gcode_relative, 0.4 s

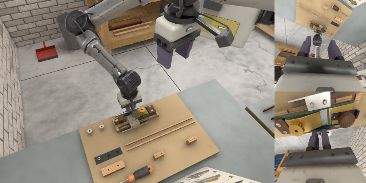R 374 -182 76, 0 -1 -100, 83 -57 0, 14. L 439 -1 502, 0 0 -100, 93 -36 0, 52. Base. Camera 807 115 808, -56 -33 -76, -52 86 0

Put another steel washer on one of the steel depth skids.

T1 G91 G1 X-0.3 Y0.0 Z6.7
